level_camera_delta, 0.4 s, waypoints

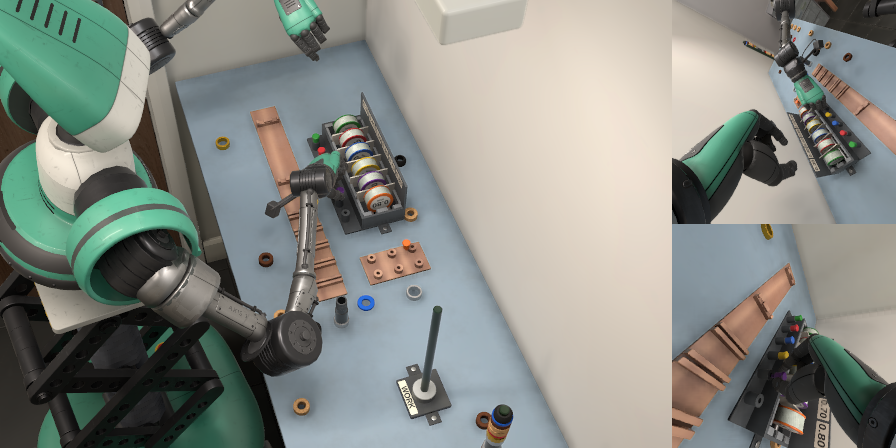R 3 1487 1190, 50 86 14, -31 3 95, 1, tips 17 36 124, 16 58 125, 6 45 63, -10 43 56, -22 42 51. L -51 1254 1369, 39 91 12, -30 1 95, 16, tips 15 -25 124, 15 -68 126, 6 -44 74, -10 -40 66, -21 -39 60. Base. Camera 1540, 0 80 60, 100 0 0

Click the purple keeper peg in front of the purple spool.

R499510499500500500499t501524490i505475489m500500500r500500500l500500500 L500500500t500500500i500500500m500500500r500500500l500500500 B500500500
